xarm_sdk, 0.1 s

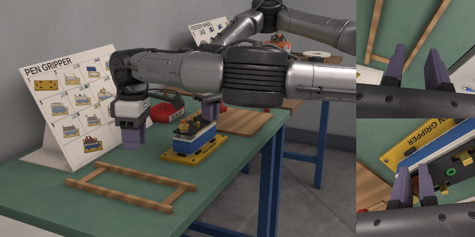R 506 -148 97, 1 0 -100, 68 73 0, 12. L 645 187 138, 0 0 -100, 5 100 0, 31. Base. Camera 379 1118 518, 16 -93 -32, -99 -17 0
right.set_servo_cartesian([506.3, -147.5, 97.1, 179.8, 0.5, 137.2])
right.set_gripper_position(112)
left.set_servo_cartesian([644.5, 186.9, 137.7, 179.9, 0.0, 177.1])
left.set_gripper_position(278)
base.move(0.0, 0.0, 0.0)

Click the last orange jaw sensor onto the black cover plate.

right.set_servo_cartesian([506.3, -147.6, 100.1, 179.8, 0.1, 137.2])
right.set_gripper_position(67)
left.set_servo_cartesian([644.3, 187.4, 138.4, 179.9, -0.1, 177.1])
base.move(0.0, 0.1, 0.0)
